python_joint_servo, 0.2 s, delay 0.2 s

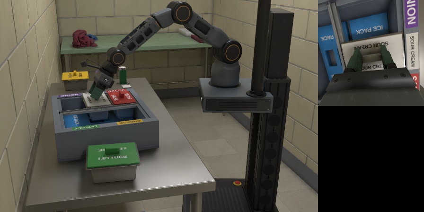R joints -23 47 80 -4 21 7, 658 249 150, 51 19 -84, 34 -94 -1, 48. Torso joints 527. Base. Camera 320 1732 639, 4 -94 -34, -100 -4 -1
arm.servo_j([-0.402, 0.817, 1.389, -0.069, 0.361, 0.116])
arm.gripper.move(0.048)
torso.move(0.527)
base.move(0.000, 0.000, 0.000)

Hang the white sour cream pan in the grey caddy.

arm.servo_j([-0.407, 0.823, 1.389, -0.105, 0.358, 0.144])
arm.gripper.move(0.074)
